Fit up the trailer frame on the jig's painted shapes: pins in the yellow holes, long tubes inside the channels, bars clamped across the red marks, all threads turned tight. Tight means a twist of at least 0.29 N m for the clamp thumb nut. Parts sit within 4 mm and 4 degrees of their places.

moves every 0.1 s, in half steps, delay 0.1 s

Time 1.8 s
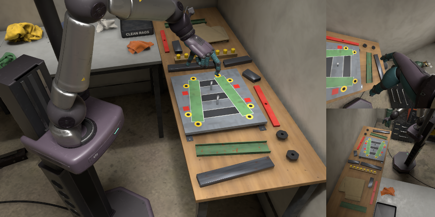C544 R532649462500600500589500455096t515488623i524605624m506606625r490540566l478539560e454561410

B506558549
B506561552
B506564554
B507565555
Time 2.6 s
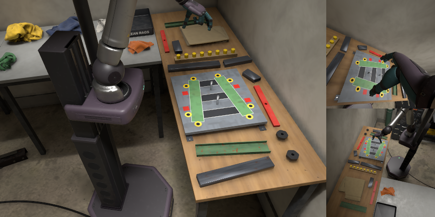C544 R532649545500600500599500485096t515488623i524605624m506606625r490540566l478539560e474561471

B506561551
B506557548
B506553544
B505547540
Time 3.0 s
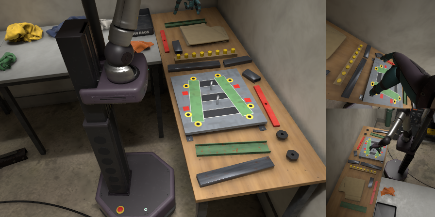C544 R523649586500600500600500500096t515488623i524605624m506606625r490540566l478539560e477561504

B505542535
B504535530
B504529524
B503521518
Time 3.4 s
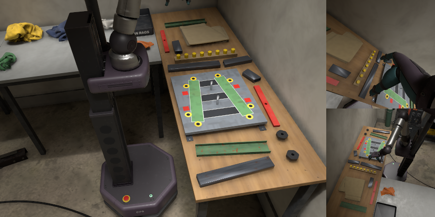C544 R513649613500600500599500511096t515488623i524605624m506606625r490540566l478539560e476561526

B502514512
hold
hold
hold
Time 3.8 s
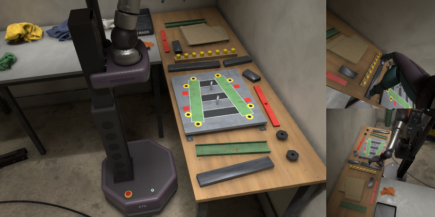C544 R508649623500600500599500515096t515488623i524605624m506606625r490540566l478539560e475561534

hold
hold
hold
hold
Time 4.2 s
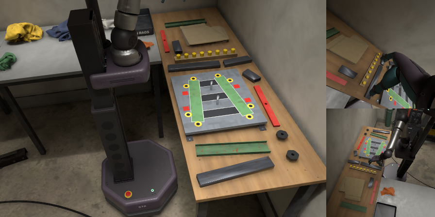C544 R509649622500600500599500514096t515488623i524605624m506606625r490540566l478539560e475561534

hold
R500508494500496500500t500503501i500496501m500496500
R501522493500490500500t500512501i500485501m500488500
R502544488500478500500m500488500
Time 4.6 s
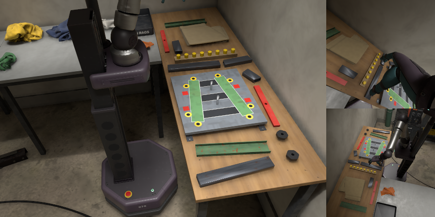C544 R509650622500600500599500516096t515489623i524603625m506604625r490540566l478539560e475561534

R504566483500468500500t500513500i500489500m500488500
R505584478500460500500t500511500i500489500m500488500
R506594477500456500500t500513500i500488500m500488500
R506598474500454500500t500514500i500489500m500488500
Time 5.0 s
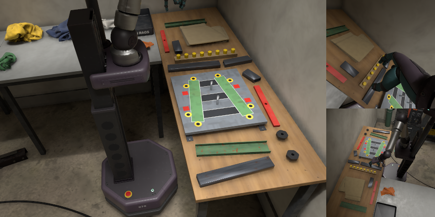C544 R510661620500600499594500534066t515505624i524585626m506588625r490540566l478539560e477561534

R506600474503454500500t500512500i500490500m500488500
R506600474503454500500t500509500i500495500m500495500
R506600474502452501500t500502500i500496500m500495500e538524526
R505600475500452500500t500502500m500497500e548532530
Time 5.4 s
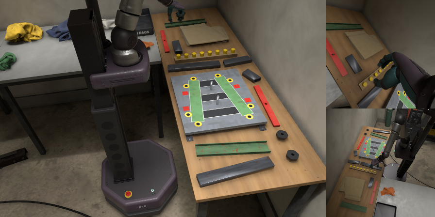C544 R511679616500600500581500559041t515519624i524574626m506576625r490540566l478539560e481563536

R505602475500452500500t500504499i500495499m500496499l501500499e566542527
R505602473500452500500t500502500i500499500m500499500l501500500e592556515
R505602473500452500500
R505600475500452500500i500502500
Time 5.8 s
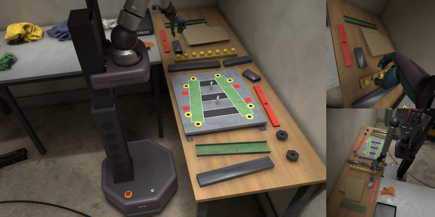C544 R512697612500600499561501579036t515522624i524571625m506573625r490540566l479539559e491570540

R505598478503452500500
R505592478503454500500e633614450
R505584481503458500500e617614441
R504564485503468500500e585594451
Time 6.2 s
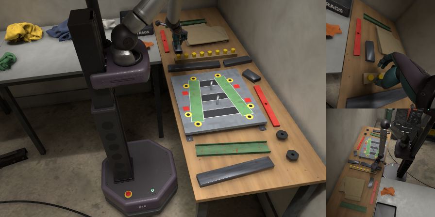C544 R513714608500600499536501593037t515521624i524573625m506573625r490540566l479539560e514586536

R502542488501478498500e554564464
R501520493e527536481
Re512516492
hold
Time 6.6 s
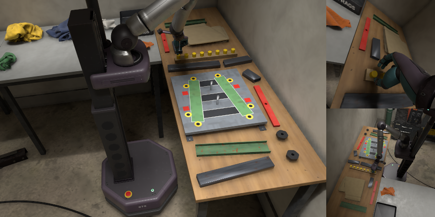C544 R514722606500600500524500597037t515521624i524573625m506573625r490540566l479539560e526599529

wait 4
R497498497
R495498496
hold
hold
